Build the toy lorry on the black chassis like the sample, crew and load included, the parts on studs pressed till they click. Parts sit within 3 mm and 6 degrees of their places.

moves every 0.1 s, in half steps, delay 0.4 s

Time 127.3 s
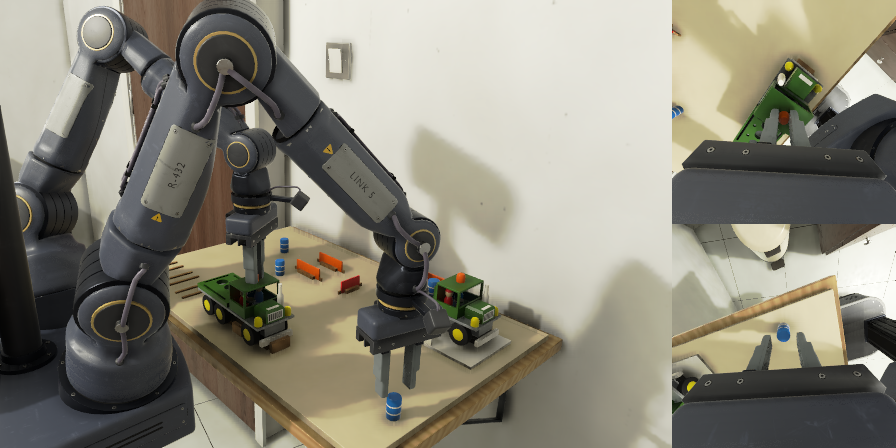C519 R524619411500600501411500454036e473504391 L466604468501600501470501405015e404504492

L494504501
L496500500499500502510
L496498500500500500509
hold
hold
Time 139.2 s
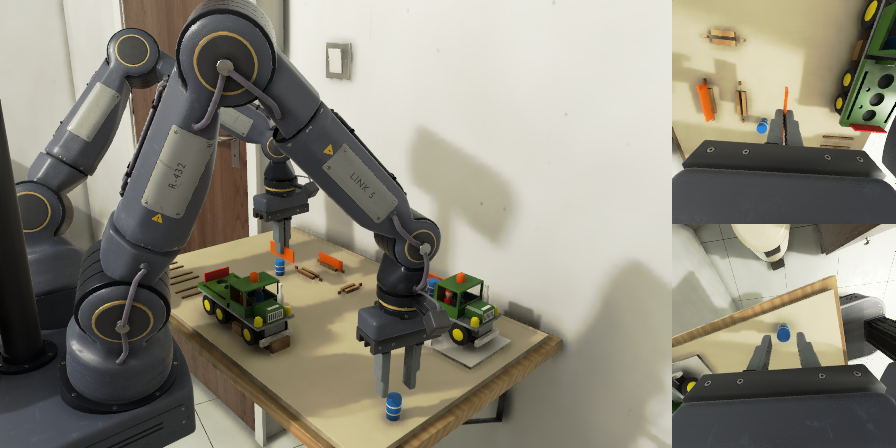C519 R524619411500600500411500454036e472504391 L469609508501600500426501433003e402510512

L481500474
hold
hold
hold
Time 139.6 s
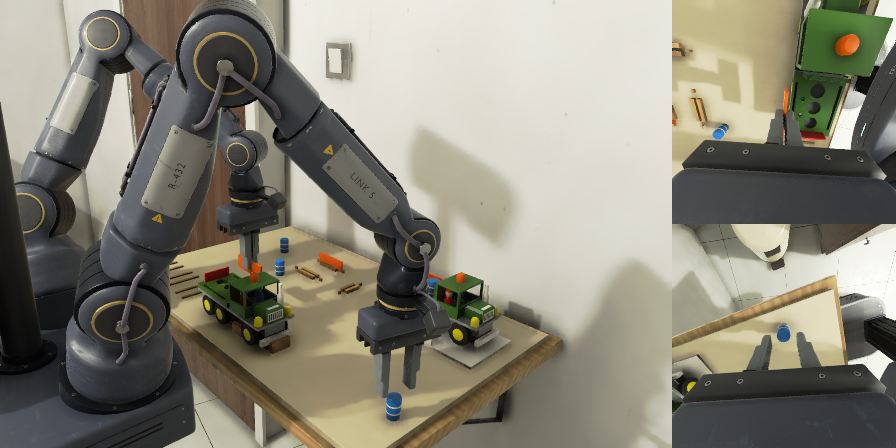C519 R524619411500600500411500454036e472504391 L458609491501600500426501433003e396504506

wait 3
L498508499
L498516499
L498520499501502498500
L497518501
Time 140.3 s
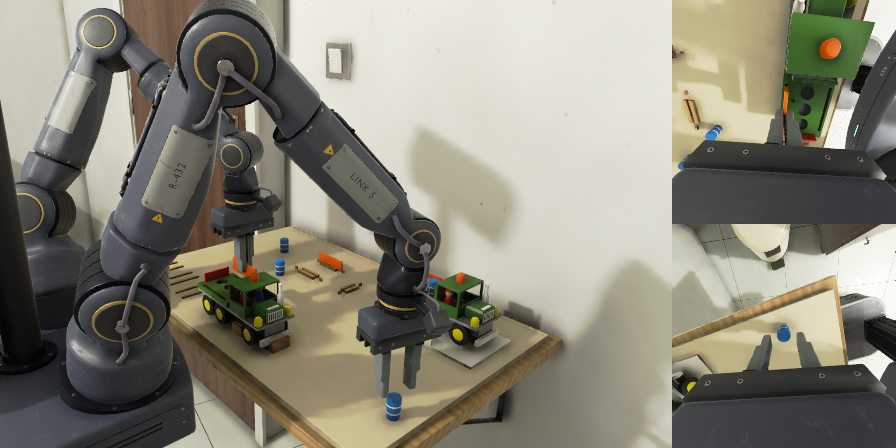C519 R524619411500600500411500454036e472504391 L457609490500600500426500433003e396504506

L497516501
L497514501
hold
hold
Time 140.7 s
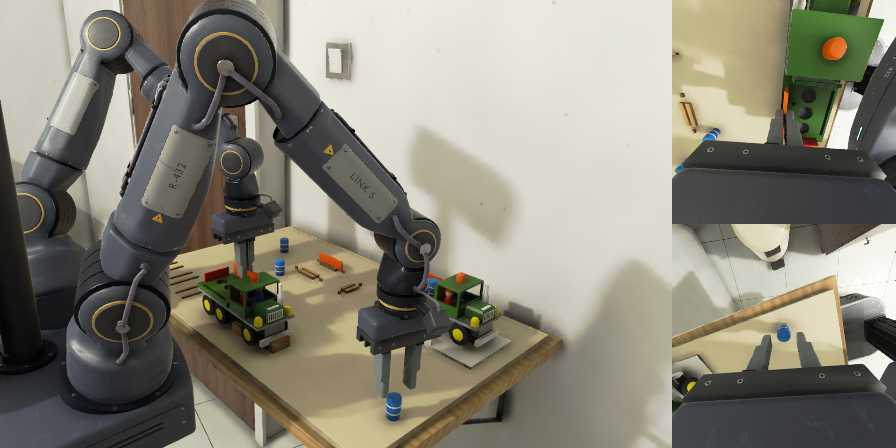C519 R524619411500600500411500454036e472504391 L457613490501600500425501434003e398505506

hold
L498500499500500500511
hold
hold
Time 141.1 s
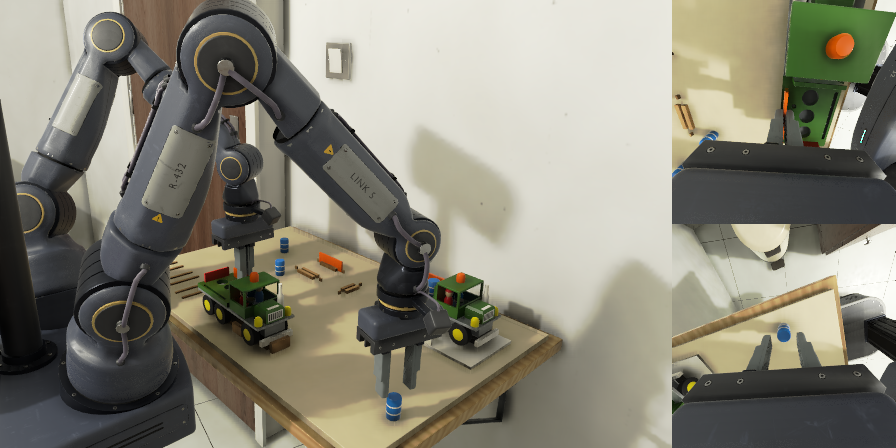C519 R524619411500600500411500454036e472504391 L457615490501600500425501434003e399506506

hold
L497486501
L499464502
L508448514
L523446534
L545460559500500500504
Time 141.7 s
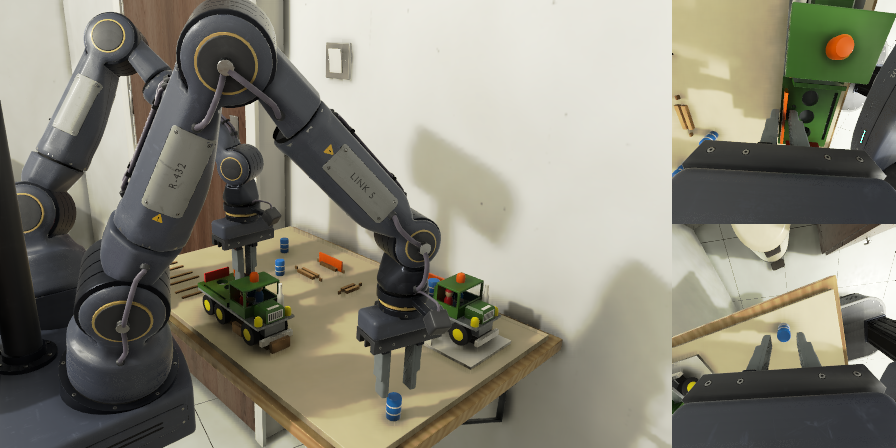C519 R524619411500600500411500454036e472504391 L457614490501600500425501434014e399506506

L562482585
L573498601500498500500
L577504606
L578514604
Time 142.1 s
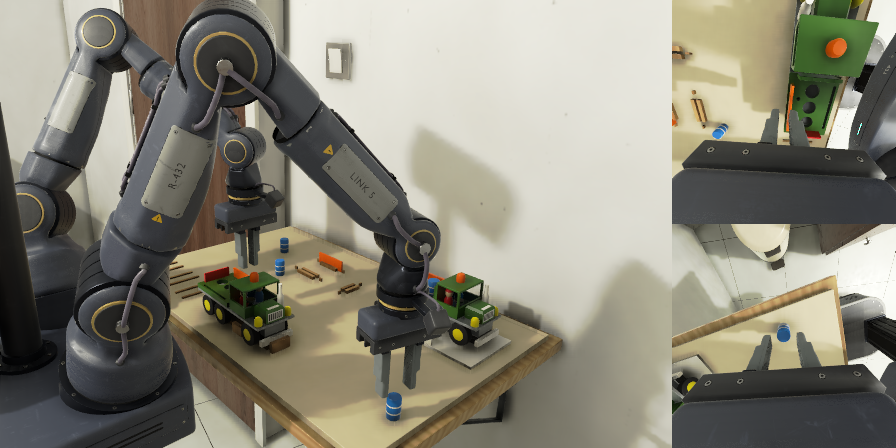C519 R524619411500600501411500454036e472504391 L463604497501600500425501434014e396505508

L580530605
L578546604
L579556607
L571560597
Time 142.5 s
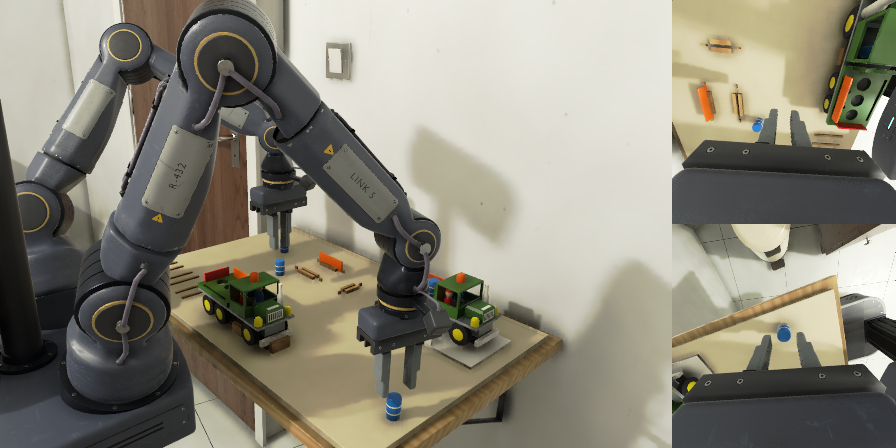C519 R524619411500600500411500454036e472504391 L479605518500600500426500433018e407514515

L556560576
L535552549
L516536520
L504520505
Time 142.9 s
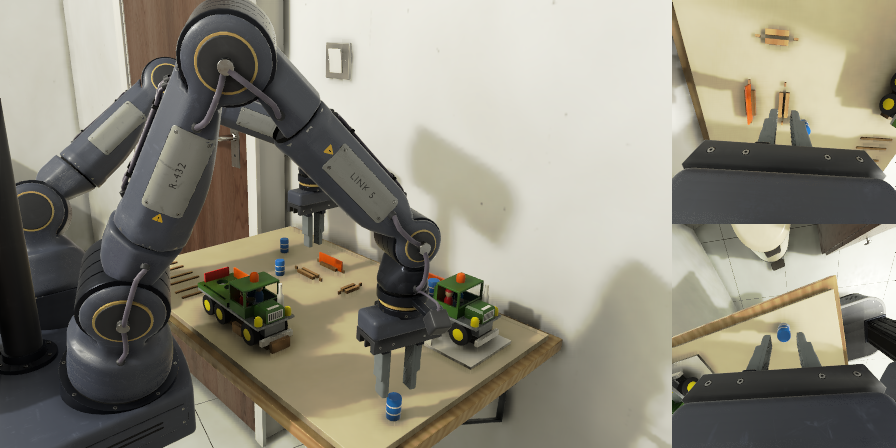C519 R524619411500600500411500454036e472504390 L493614537500600500426500433018e422533523

hold
L497500501500498500500
hold
L498498499500500500500
